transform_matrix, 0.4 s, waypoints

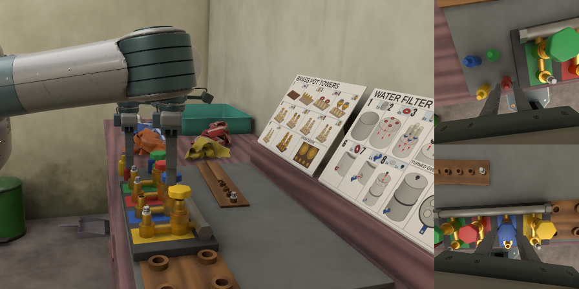R 516 -133 955, 0 0 -100, -20 -98 0, 50. L 440 183 896, 0 0 -100, -5 -100 0, 32. Base. Camera 344 -1045 1277, 29 92 -25, 96 -29 4
right matrix: 0.979 -0.205 0.002 0.516 -0.205 -0.979 0.000 -0.133 0.002 0.000 -1.000 0.955; gripper: 0.050
left matrix: 0.999 -0.051 -0.005 0.440 -0.051 -0.999 -0.002 0.183 -0.005 0.002 -1.000 0.896; gripper: 0.032
base: 0.000 0.000 0.000

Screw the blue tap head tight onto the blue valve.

right matrix: 0.281 -0.960 0.001 0.516 -0.960 -0.281 0.001 -0.133 -0.001 -0.001 -1.000 0.954; gripper: 0.040
left matrix: 0.999 -0.051 -0.005 0.440 -0.051 -0.999 -0.001 0.183 -0.005 0.001 -1.000 0.894
